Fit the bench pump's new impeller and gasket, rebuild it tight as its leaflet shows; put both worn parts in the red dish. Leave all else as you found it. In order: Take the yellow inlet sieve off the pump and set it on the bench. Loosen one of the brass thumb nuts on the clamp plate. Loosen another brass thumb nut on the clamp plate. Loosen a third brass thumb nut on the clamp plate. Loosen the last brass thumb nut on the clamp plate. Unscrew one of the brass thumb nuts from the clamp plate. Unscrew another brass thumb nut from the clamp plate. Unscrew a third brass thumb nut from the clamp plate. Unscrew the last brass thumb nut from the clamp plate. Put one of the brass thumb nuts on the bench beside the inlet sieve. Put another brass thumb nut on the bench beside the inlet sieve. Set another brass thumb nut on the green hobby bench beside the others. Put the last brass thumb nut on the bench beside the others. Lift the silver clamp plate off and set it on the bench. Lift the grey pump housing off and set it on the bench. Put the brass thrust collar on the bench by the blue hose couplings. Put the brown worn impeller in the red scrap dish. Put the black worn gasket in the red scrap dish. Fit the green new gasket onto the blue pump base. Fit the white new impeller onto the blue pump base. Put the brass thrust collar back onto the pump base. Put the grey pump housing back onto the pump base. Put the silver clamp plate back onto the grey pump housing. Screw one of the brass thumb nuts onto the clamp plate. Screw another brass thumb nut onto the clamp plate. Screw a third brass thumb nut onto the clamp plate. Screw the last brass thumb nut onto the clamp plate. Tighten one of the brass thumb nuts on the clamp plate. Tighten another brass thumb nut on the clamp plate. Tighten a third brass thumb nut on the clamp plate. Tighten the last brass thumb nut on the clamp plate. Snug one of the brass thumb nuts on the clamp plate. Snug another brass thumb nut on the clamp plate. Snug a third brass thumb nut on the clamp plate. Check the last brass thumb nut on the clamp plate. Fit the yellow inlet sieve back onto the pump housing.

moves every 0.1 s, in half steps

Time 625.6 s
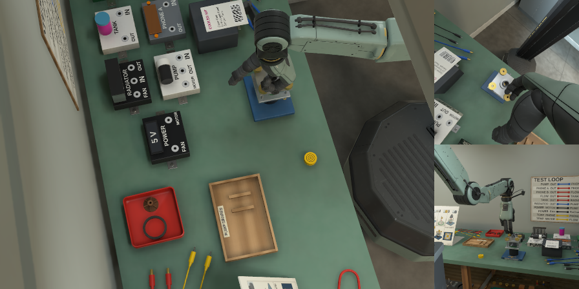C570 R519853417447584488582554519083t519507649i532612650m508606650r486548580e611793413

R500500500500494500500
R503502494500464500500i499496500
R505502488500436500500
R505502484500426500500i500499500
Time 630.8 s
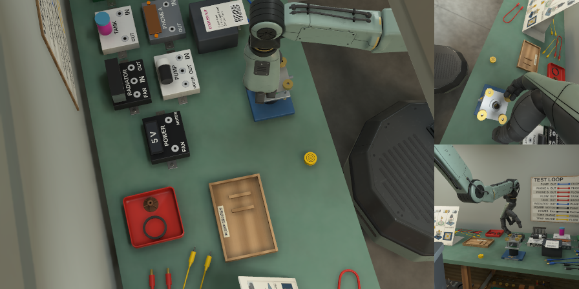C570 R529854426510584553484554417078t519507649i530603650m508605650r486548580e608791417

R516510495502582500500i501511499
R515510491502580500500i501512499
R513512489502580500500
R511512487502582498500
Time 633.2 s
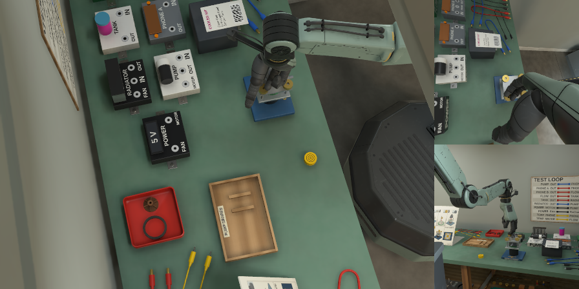C570 R522854412469584456546554571080t519507649i531605650m508606650r486548580e615796413

R489514513496578500500
R493514515498578500500
R495514516498578500500
R497514516498576500500
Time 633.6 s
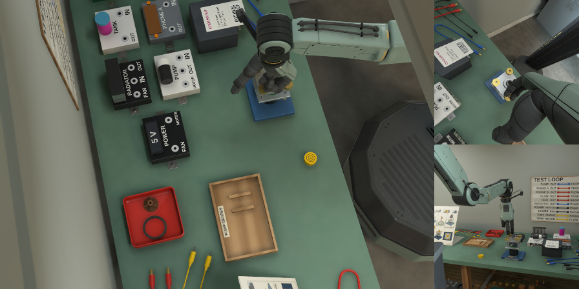C570 R519854416449584480577554533080t519507649i531606650m508606650r486548580e612794413

R499506512498554500500
R501496506498524500500
R502494504
Ri501506499
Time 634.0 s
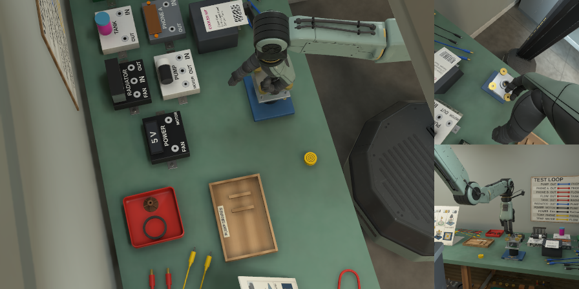C570 R519853417447584489582554519087t519507649i533619648m508606650r486548580e611793413

Ri498491501
Ri498488502
Ri498489501
hold
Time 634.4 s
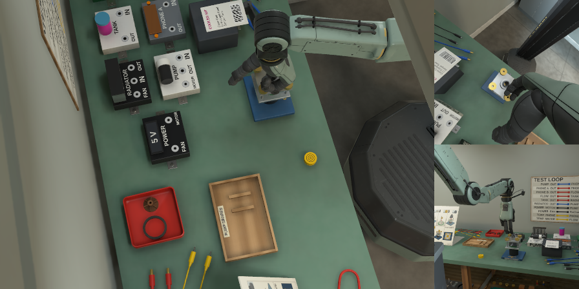C570 R519853418447584489582554519081t519507649i531607650m508606650r486548580e611793413

hold
Ri500499500
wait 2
R503500494498468500500
R505502488498434500500
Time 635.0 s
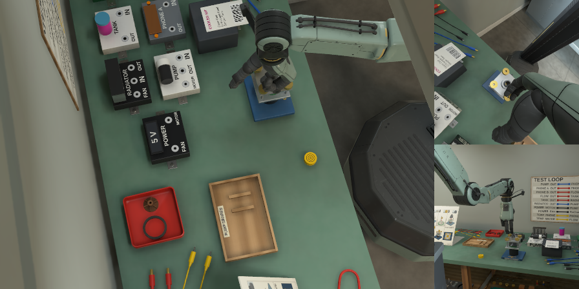C570 R519853416450584479577555532080t519507649i531606650m508606650r486548580e611793413

R505502486500424500500
R507502487500424500500
R509500487500424500500
R511500489500424502500
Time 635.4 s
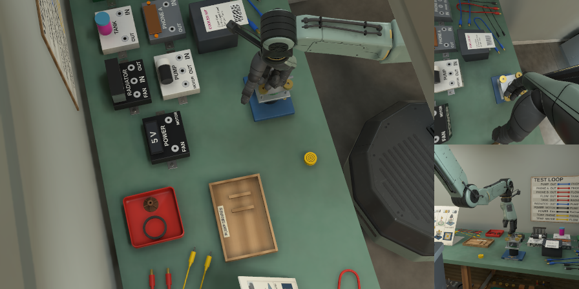C570 R522853412470584454546554570080t519507649i531606650m508606650r486548580e614795413

R513500491500426502500
R515500493500426500500
R513500493500428500500
R512500497500428500500
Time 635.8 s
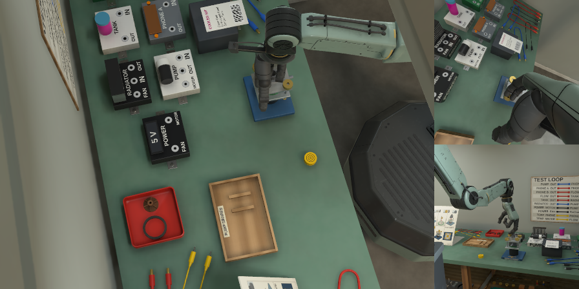C570 R526853410499584445501555584080t519507649i531606650m508606650r486548580e616797414

R516500499500426500500
R516500501500426500500
R516502503500428500500
R514500505500428502500
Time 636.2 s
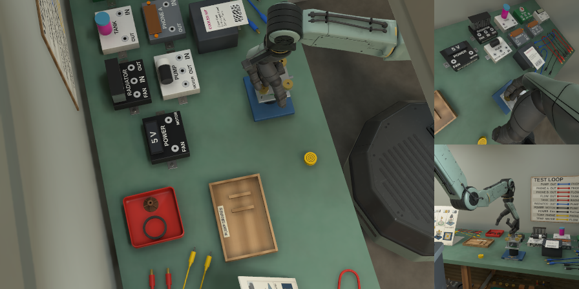C570 R531854411529584454455554571080t519507649i531606650m508606650r486548580e617797415

R513500507500426500500
R511500509500426500500
R509500511500426500500
R511500511500424500500
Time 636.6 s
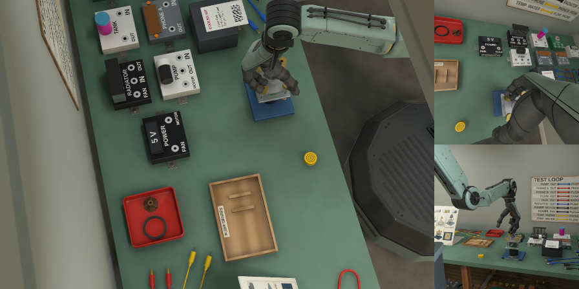C570 R534854414550584478424554535080t519507649i531606650m508606650r486548580e616797416

R509500513500424500500
R505500514500424500500
R503498516500424500500
R499500516498424500500
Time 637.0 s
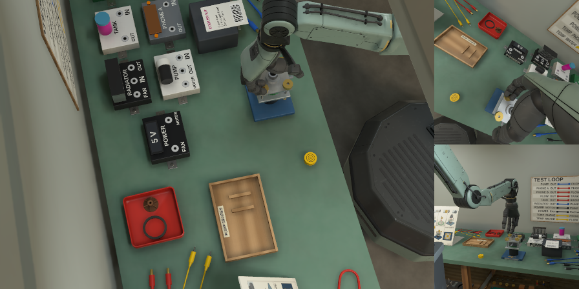C570 R535854419554584509417555486080t519507649i531606650m508606650r486548580e615796417

R497500514498424500500
R497500514500422500500
R495500514500422502500
R491498513500422500500
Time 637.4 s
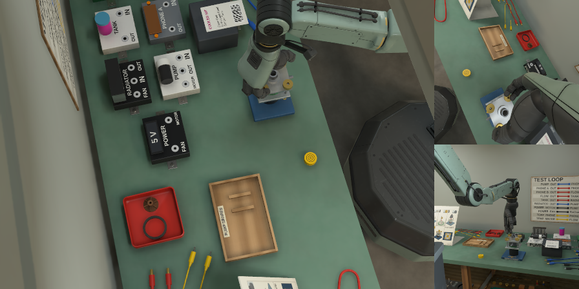C570 R534854424539584538440554441080t519507649i531606650m508606650r486548580e612794417

R491500513500422500500
R489500509500422500500
R487500507500422500500
R483498507500422500500
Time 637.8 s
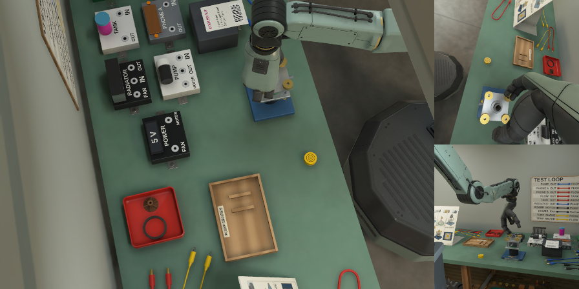C570 R529854426510584553485554417080t519507649i531606650m508606650r486548580e610792417

R486500503500422500500
R486500501500422500500
R484500501500422500500
R484500497500422500500
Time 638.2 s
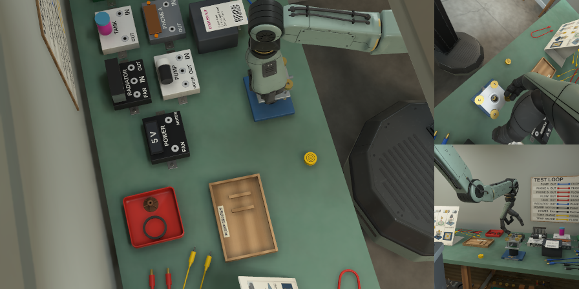C570 R525854426477584549535554423080t519507649i531606650m508606650r486548580e608791416

R487500493500422500500
R487498491500422500500
R489498489500422500500
R489500489502422500500
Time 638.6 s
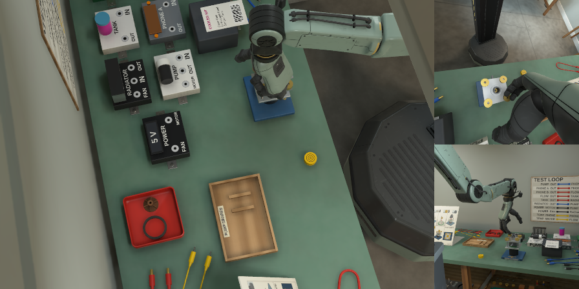C570 R521853423453584527572554457080t519507649i531606650m508606650r486548580e608791415

R491504491502434500500
R497512494500466500500
R502516500500504500500
R505512507500544500500
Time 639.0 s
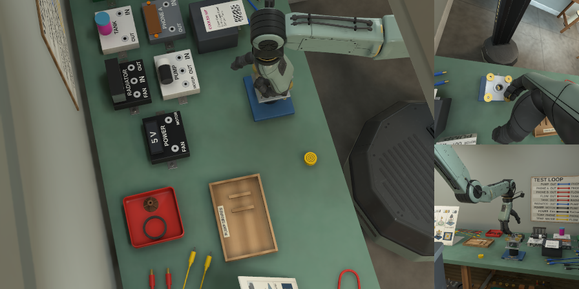C570 R520855422450584520578554468078t519507649i531602650m508605650r486548580e609791414

R505510512500570500500
R507510513500580502500i500505500
R509510511502582502500
R511510509502580502500i500506501
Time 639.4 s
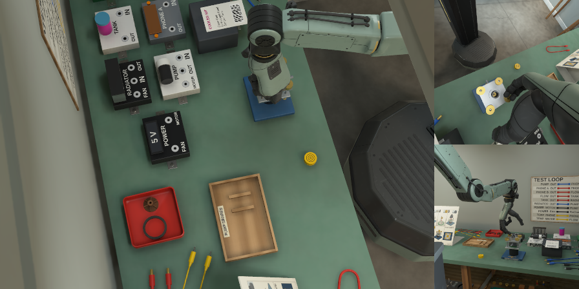C570 R524855425470584545547554430078t519507649i531602650m508605649r486548580e607790415

R513510507500580502500i500507500
R514510505500582502500i500508500
R516510503502582500500i500509500m500502501
R516510501502582500500i500510500
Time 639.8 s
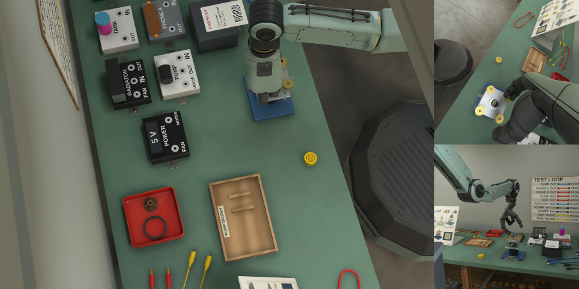C570 R528855426497585553505553416078t519507649i530602650m508605650r486548580e608790417

R516510497502582500500i501511499
R514512495502580500500
R515512493502580500500i501511499
R513510489504582498500i501512499
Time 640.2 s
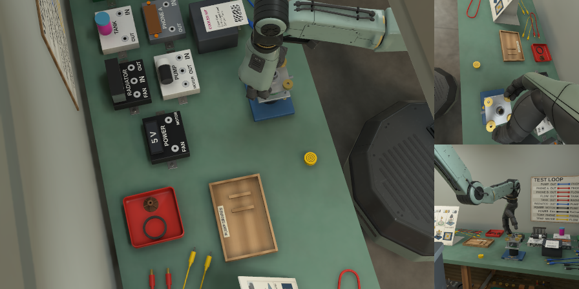C570 R532855425531585543450553431078t519507649i530603650m508606650r486548580e610792418

R513510487502582498500
R509512487502580498500i501512499
R507512485502580498500i501513499
R505512484502582498500
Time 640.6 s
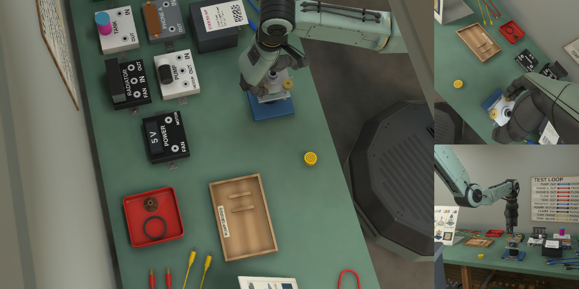C570 R535855421550585517420553472079t519507649i530603650m508606650r486548580e613795418

R503512484502580496500
R499512484500578496500i501514498
R499512484500578496500m500501500
R495512484500578496500
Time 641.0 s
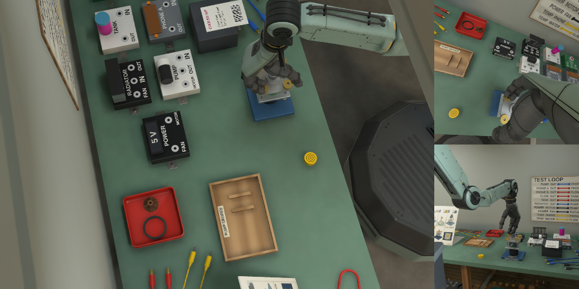C570 R535855417552585489417553516079t519507649i530604650m508606650r486548580e616797417

R493512485500578496500i502514499
R493512485500578496500
R489512487500578496500
R487512491498576496500i502514498
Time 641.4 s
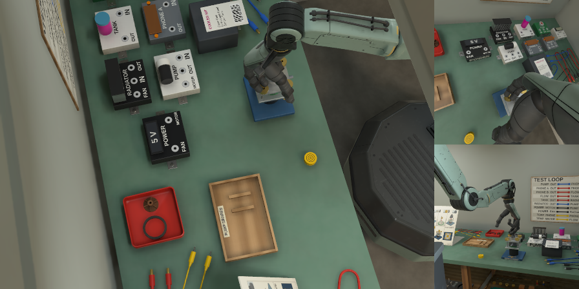C570 R532854412535584459444553563080t519507649i530605650m508606650r486548580e618798416

R487512493498576498500
R486512495498576498500i503515498
R486512497498574496500
R484512499498574496500
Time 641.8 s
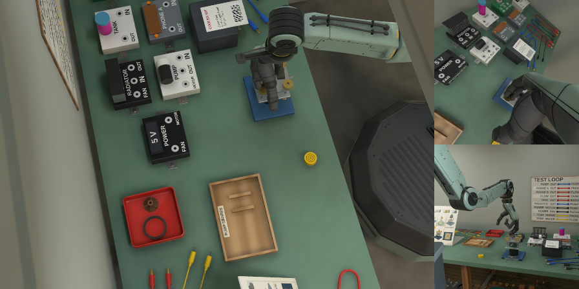C570 R528854410507584447487554583080t519507649i531605650m508607650r486548580e617798414

R484512501498576498500
R486512503498576498500
R486514505498576498500m500500499
R487514509498576500500
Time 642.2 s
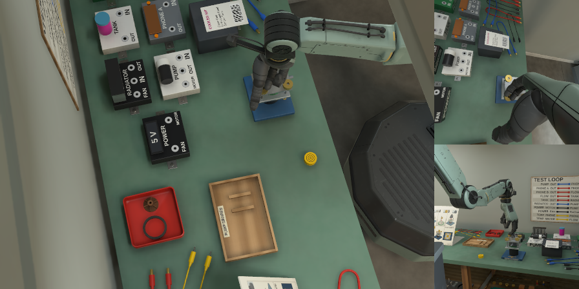C570 R523855411477584452535554577080t519507649i531606649m508606650r486548580e615796413

R489512511496576500500
R489512513496578500500m500499501
R493514515496578498500i502514499
R495514516498578498500
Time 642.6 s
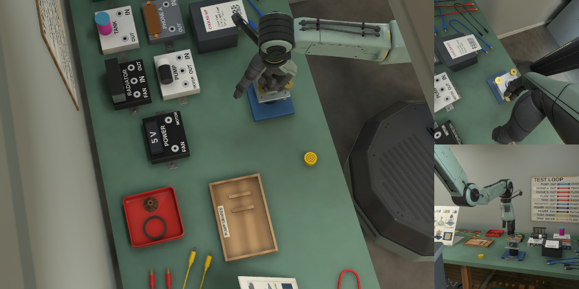C570 R520854415454584472571554545079t519507649i531605650m508606650r486548580e613794413

R497514516498578500500
R499506512498556500500
R501496506498526500500
R502494502
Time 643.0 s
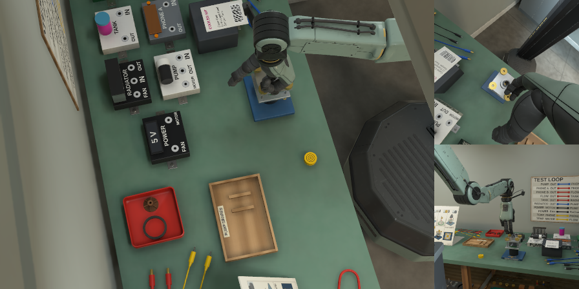C570 R519854417447584488582554519085t519507649i532616649m508605650r486548580e610793413

R502498502i501508499
Ri499491501
Ri498488501
Ri498488501
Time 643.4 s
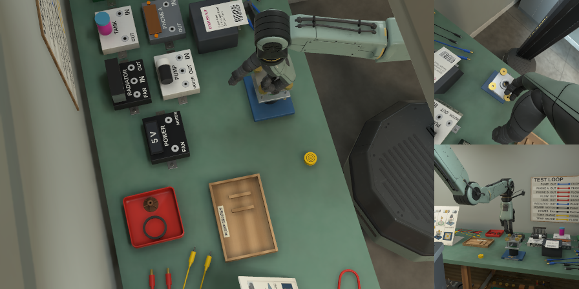C570 R519853418447584488582554518082t519507649i532611650m508605650r486548580e611793413

R500500496500480500500
R503502490500448500500i500498500
R505502486500428500500
R507502485500424500500
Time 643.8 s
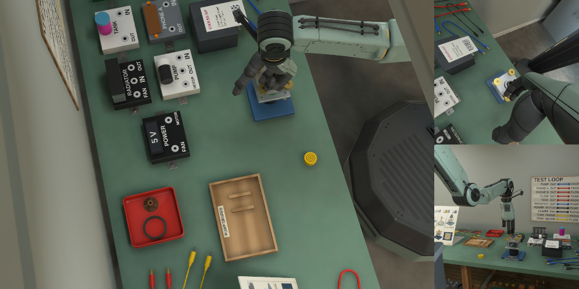C570 R520854414456584468568554550080t519507649i531606650m508605650r486548580e612794413

R509502487500424500500
R509500489500424500500
R511500491500426500500
R515500493500426502500
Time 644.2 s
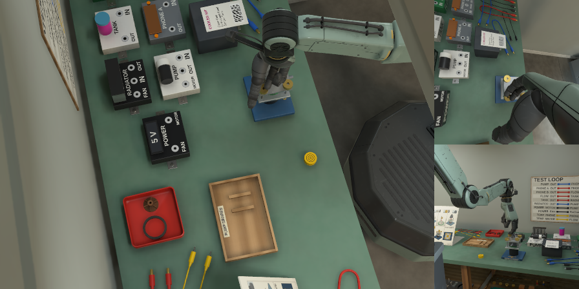C570 R524854411482584449529554579080t519507649i531606650m508605650r486548580e615796414

R515502493500426502500
R514500495500428500500
R514500499500428500500
R514500501500426500500
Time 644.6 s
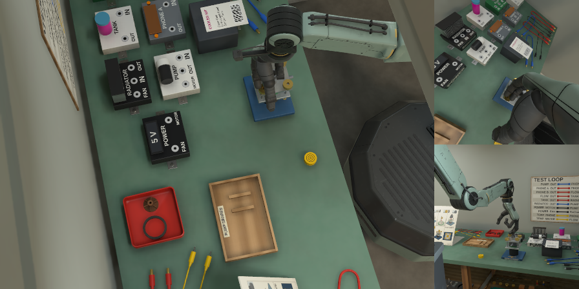C570 R528854411512584447481554582080t519507649i531606650m508605650r486548580e617797414

R516500501500428500500
R514500503500428500500
R514500505500426500500
R513500507500426500500
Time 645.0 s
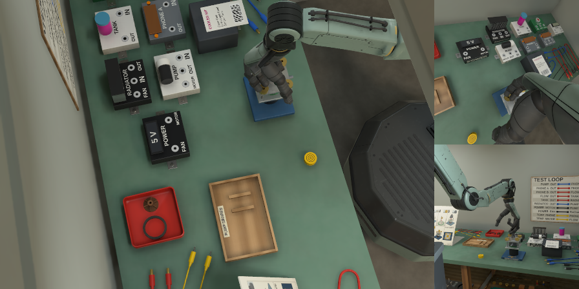C570 R533854412539584462440554559080t519507649i531606650m508605650r486548580e617797415

R511500511500426500500
R509500513500426500500
R509500513500424500500
R507500515500424500500
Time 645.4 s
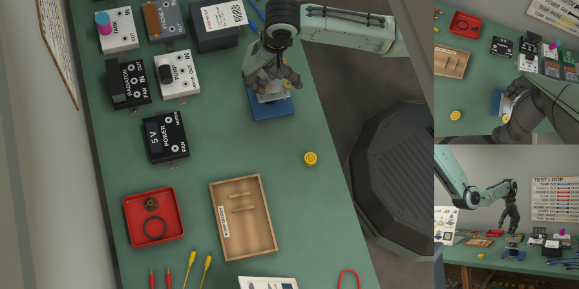C570 R535854416553584490418554516080t519507649i531606650m508605650r486548580e616797416

R503500516500426500500
R501500514498424500500
R499500514498422500500
R497500516500422500500
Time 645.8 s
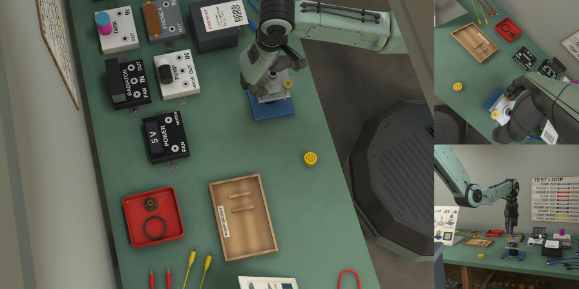C570 R535854421550584522423554466080t519507649i531606650m508605650r486548580e614795417

R495500514500422500500
R493498511500422500500
R491498513500422500500
R489500511500422500500
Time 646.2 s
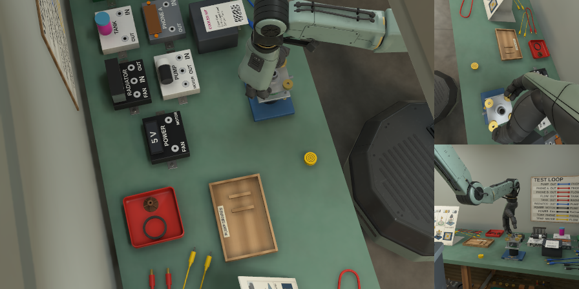C570 R532854425529584546456554428080t519507649i531606650m508605650r486548580e611793417

R487500509500422500500
R485500507500422500500
R486500505500422500500
R486500501500422500500
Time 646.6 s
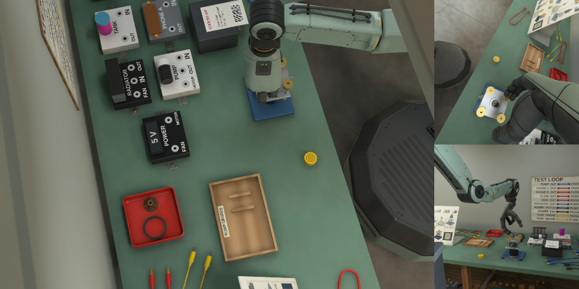C570 R528854427497584554505554416080t519507649i531606650m508605650r486548580e609791417

R484498501500422500500
R484500499500422500500
R486500495500422500500
R487500493500422500500
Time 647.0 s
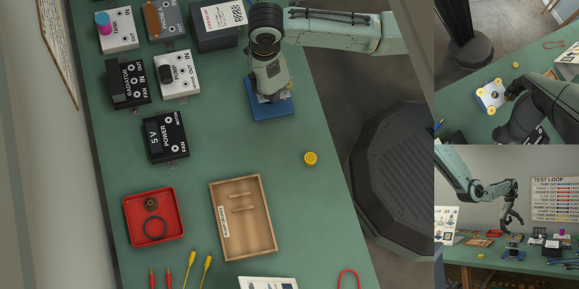C570 R523854426469584545547554431080t519507649i531606650m508605650r486548580e608790415

R487500489500422500500
R489500487500422500500
R491500489500426500500
R495508493500452500500
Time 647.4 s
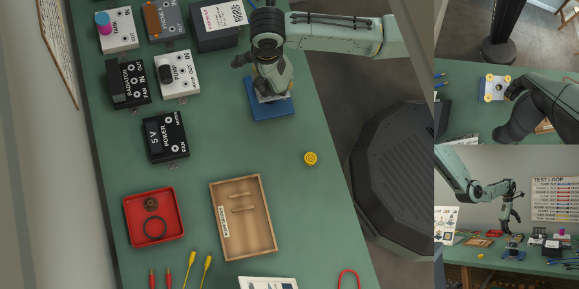C570 R520854422448584517579554472080t519507649i531606650m508605650r486548580e609791414

R498516498500488500500
R504514504500528500500
R505512511502562500500
R507510513502578500500i500504500m500502500
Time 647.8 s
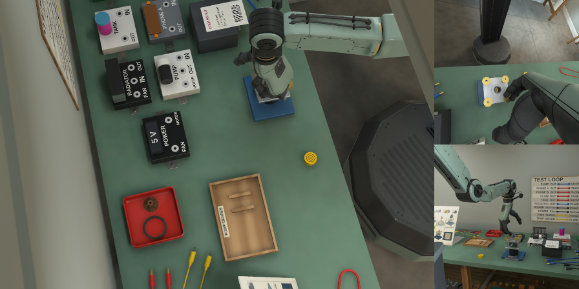C570 R521855424456584531569554452077t519507649i531602650m508604650r486548580e608790414

R509510511500582502500i500506500
R511510511500582502500
R513510509502582502500i500507500m499503500
R514510505502582502500i500508500
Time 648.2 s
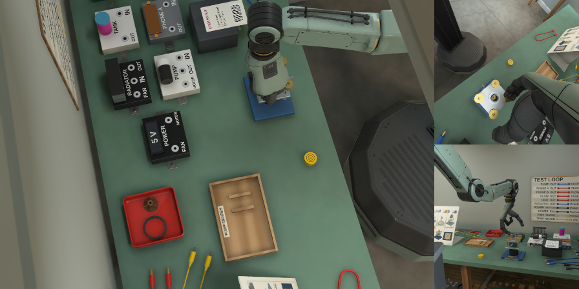C570 R525855426482584551529554421078t519507649i530602650m508605649r486548580e607790416

R516510503502580500500i500508500
R516510501502580500500i501509500
R514510497502582500500i501510500m500502501
R514510495502582500500
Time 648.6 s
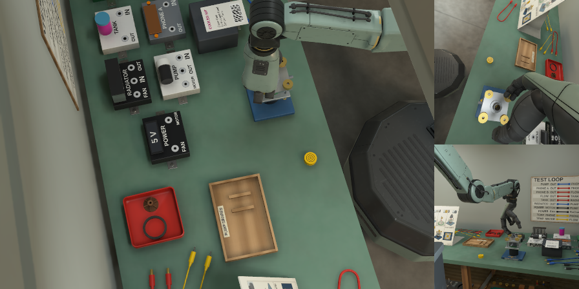C570 R529855426510584553485554417078t519507649i530602650m508605649r486548580e608791417

R515510493502580500500i501511500
R515512491502580500500i501511499
R513512489502582500500i501512499
R511512487502582498500
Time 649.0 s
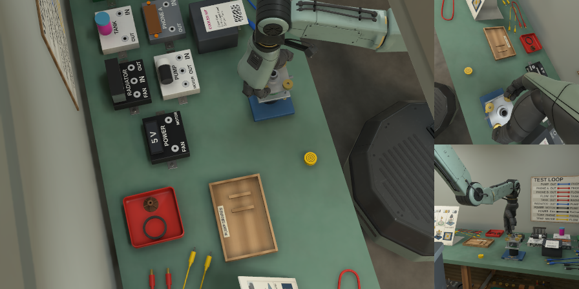C570 R534855423541585534435553445078t519507649i530603650m508606650r486548580e612793418

R507512485502582498500i502513499
R507512485502580496500i502513498
R503512484502580496500i502514498
R502512482502580496500i502514498
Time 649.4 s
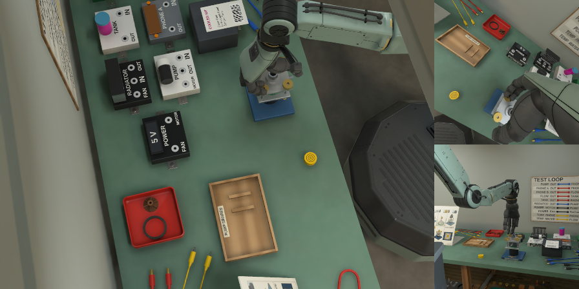C570 R535855419553585504416553492079t519507649i531604650m508606650r486548580e615795417

R500512482502578498500m500502500
R497512484500578498500i502514499
R493512485500578496500
R491512485500578496500i502514499
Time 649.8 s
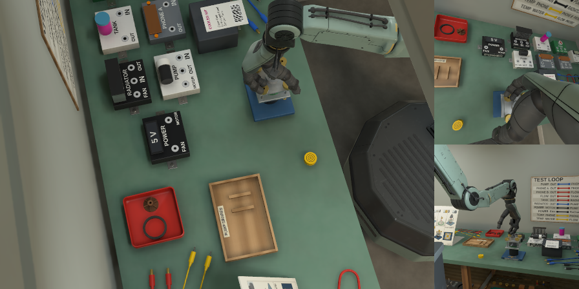C570 R534855414546585474426553541079t519507649i530604650m508606650r486548580e617797416

R489512487498576496500i502515499
R489512489498576496500
R487512491498576496500m501501500
R487514493498576496500
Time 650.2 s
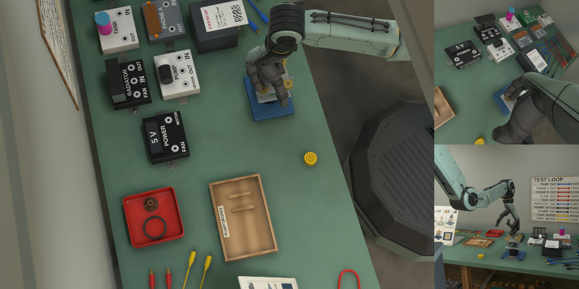C570 R530855411524584452460554574080t519507649i530605650m508607650r486548580e618798415

R484514495498574498500i503515498
R484514497498574498500
R484514499498576496500m500500501
R486514503496576496500i503515498m500499501
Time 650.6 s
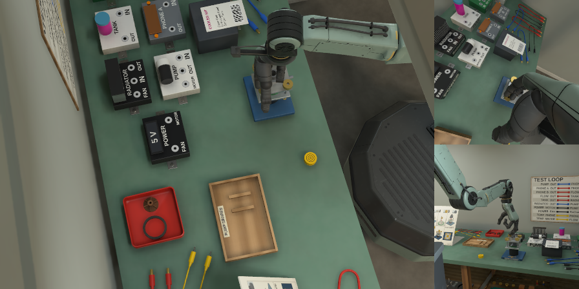C570 R526855410495584447507554584080t519507649i530606650m509607650r486548580e617797414

R486514505496574498500
R487514507498574498500m499500500
R489514511498576500500i503515498m499500499
R489514513496578500500
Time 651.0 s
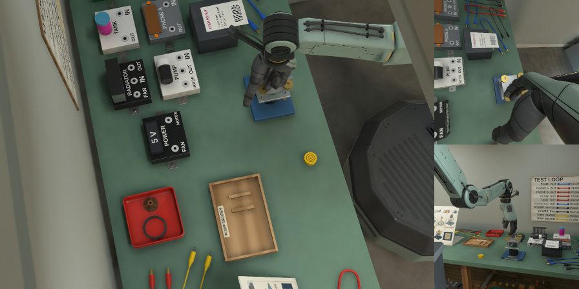C570 R522855412466584458551554567079t519507649i531605650m508606650r486548580e615796413

R491514513496578500500
R493514515498578498500
R495514516498578498500
R497510514498568500500
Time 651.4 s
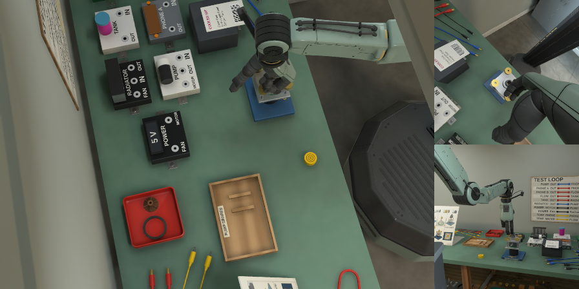C570 R519855416449584483579554528080t519507649i531606650m508606650r486548580e611793413

R501500510498538502500i502515498
R502492504
R504496502498504500500
Ri499494501
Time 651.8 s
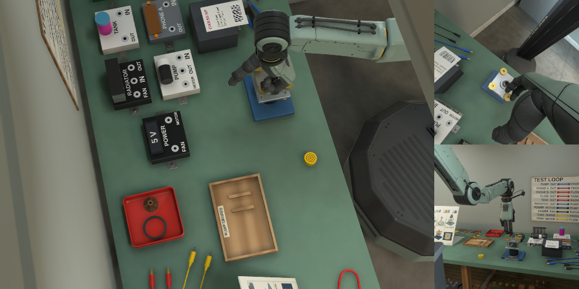C570 R519854417447584488582554518086t519507649i533619648m508606650r486548580e611793413

Ri498491501
R500500500i498489502
R500500498500490500500i499493501
R501500492500460500500
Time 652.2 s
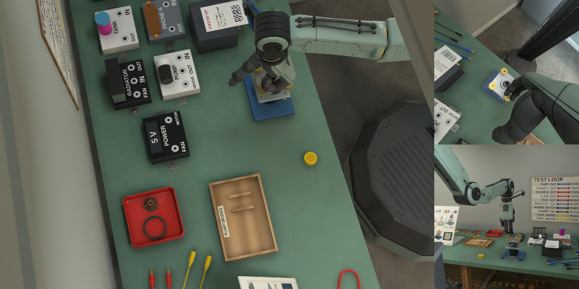C570 R519854417448584484580554524081t519507649i531607650m508606650r486548580e611793413

R503502488500434500500i500498500
R505502486500426500500
R509502487500424500500
R509500487500424502500
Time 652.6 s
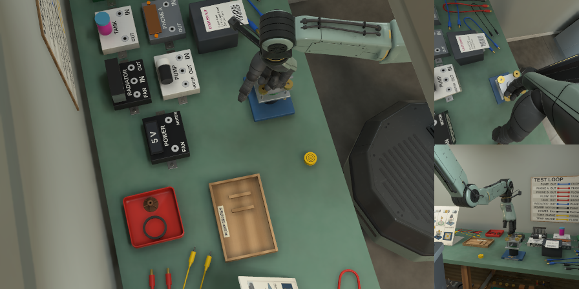C570 R521854413465584458554554564080t519507649i531606650m508606650r486548580e613795413

R511500489500424502500
R513502491500426500500
R513500493500428500500
R514500495500426500500
